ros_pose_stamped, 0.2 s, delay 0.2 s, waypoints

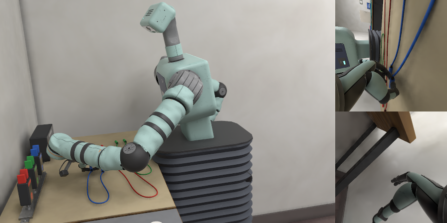R 65 -336 623, 31 -27 -91, 70 -58 42, 81, tips 13 -10 103, 18 89 104, 3 90 105. L 430 119 814, 7 -62 -78, 99 12 0, 1, tips 15 -30 90, 16 -50 91, 5 -37 57. Base. Camera 345 1390 1358, -17 -95 -26, -98 19 -5
right_pose: {position: {x: 0.0648, y: -0.3363, z: 0.6227}, orientation: {x: 0.885, y: 0.413, z: 0.087, w: 0.194}}
right_gripper: {position: 0.0806}
right_thumb: {thumb_x: 0.0126, thumb_y: -0.0104, thumb_z: 0.1033}
right_index: {index_x: 0.0178, index_y: 0.0890, index_z: 0.1043}
right_middle: {middle_x: 0.0034, middle_y: 0.0897, middle_z: 0.1053}
left_pose: {position: {x: 0.4303, y: 0.1194, z: 0.8136}, orientation: {x: 0.627, y: 0.706, z: -0.219, w: 0.244}}
left_gripper: {position: 0.0011}
left_thumb: {thumb_x: 0.0149, thumb_y: -0.0297, thumb_z: 0.0898}
left_index: {index_x: 0.0162, index_y: -0.0501, index_z: 0.0910}
left_middle: {middle_x: 0.0054, middle_y: -0.0369, middle_z: 0.0571}
base: {forward: 0.0000, left: 0.0000, turn_left: 0.000}

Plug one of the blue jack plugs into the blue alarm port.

right_pose: {position: {x: 0.0645, y: -0.3360, z: 0.6232}, orientation: {x: 0.886, y: 0.410, z: 0.091, w: 0.198}}
right_thumb: {thumb_x: 0.0126, thumb_y: -0.0103, thumb_z: 0.1033}
right_middle: {middle_x: 0.0034, middle_y: 0.0896, middle_z: 0.1053}
left_pose: {position: {x: 0.4507, y: 0.1196, z: 0.8469}, orientation: {x: 0.541, y: 0.775, z: -0.192, w: 0.264}}
left_gripper: {position: 0.0000}
left_thumb: {thumb_x: 0.0149, thumb_y: -0.0328, thumb_z: 0.0888}
left_index: {index_x: 0.0161, index_y: -0.0462, index_z: 0.0899}
left_middle: {middle_x: 0.0054, middle_y: -0.0369, middle_z: 0.0541}
base: {forward: 0.0007, left: -0.0001, turn_left: 0.000}
